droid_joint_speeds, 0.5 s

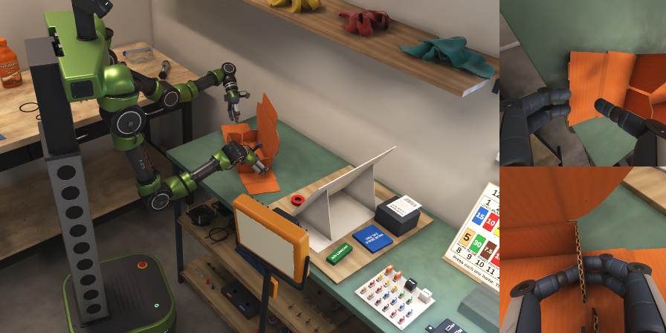R joints -9 8 101 32 -59 85, 673 -105 15, 73 -10 -68, -14 -99 0, 0, tips 0 -7 128, 12 7 130, -12 7 130. L joints 16 44 54 62 -113 83, 680 250 43, 0 -36 -93, -15 -92 35, 30, tips 0 24 130, 12 -23 130, -12 -23 130. Torso joints 595. Base. Camera -149 -1681 1315, 35 73 -59, 92 -40 5

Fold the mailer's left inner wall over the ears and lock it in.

[0.00, 0.00, 0.00, 0.00, 0.00, 0.00, 1.00, 0.000, 0.000, 0.000, 0.000, 0.000, 0.000, 0.000, 0.000, 0.000, -0.02, -0.03, -0.08, -0.12, 0.08, -0.11, 0.76, 0.000, 0.000, 0.000, 0.000, 0.000, 0.000, 0.000, 0.000, 0.000, 0.000, 0.000, 0.000, 0.000]
